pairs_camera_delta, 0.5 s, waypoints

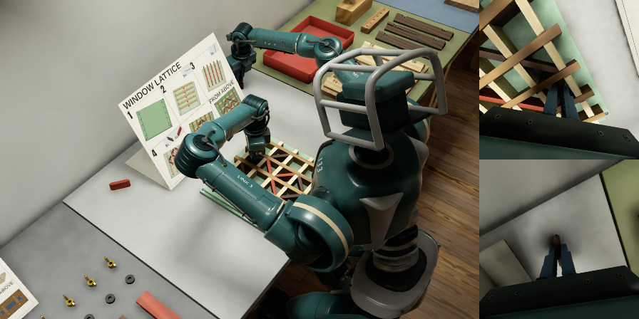R -6 -284 1797, -8 59 80, 77 -48 42, 9. L 45 -2 1525, 2 67 74, -13 -73 67, 9. Base. Camera 1161, -1 -67 -74

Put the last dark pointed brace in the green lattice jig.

R: position x=+4 y=-20 z=-22 grip=-9 | L: position x=+0 y=+0 z=+0 rotation rx=-0.1 ry=+0.1 rz=+0.0 grip=+15 | base forward=+0 left=+0 turn_left=+0.0
